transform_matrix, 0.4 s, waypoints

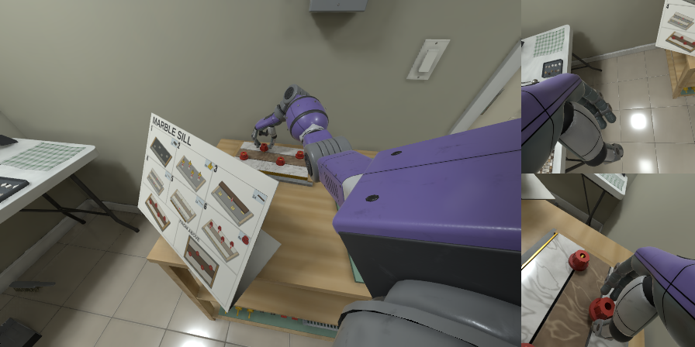R 562 -547 61, 0 0 -100, 92 40 0, 35, tips 15 22 124, 24 72 125, 6 72 125, -10 40 66. L 558 292 435, -37 20 -91, -79 44 42, 30, tips 15 -24 125, 23 -69 125, 6 -69 125, -10 -40 66. Base. Head -49 41. Camera 154 -63 458, 50 -56 -66, -75 -66 0
right matrix: -0.403 0.915 0.004 0.562 0.915 0.403 0.003 -0.547 0.001 0.004 -1.000 0.061; gripper: 0.035; thumb: 0.015 0.022 0.124; index: 0.024 0.072 0.125; middle: 0.006 0.072 0.125; ring: -0.010 0.040 0.066
left matrix: -0.486 -0.793 -0.367 0.558 -0.874 0.441 0.204 0.292 0.000 0.420 -0.908 0.435; gripper: 0.030; thumb: 0.015 -0.024 0.125; index: 0.023 -0.069 0.125; middle: 0.006 -0.069 0.125; ring: -0.010 -0.040 0.066
base: 0.000 0.000 0.000
head: -0.847 0.721

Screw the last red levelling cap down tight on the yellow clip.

right matrix: -0.326 0.946 -0.002 0.562 0.946 0.326 -0.002 -0.549 -0.001 -0.002 -1.000 0.058; gripper: 0.024; thumb: 0.015 0.024 0.124; index: 0.024 0.069 0.125; middle: 0.006 0.070 0.126; ring: -0.010 0.040 0.065
left middle: 0.006 -0.069 0.126
head: -0.845 0.721
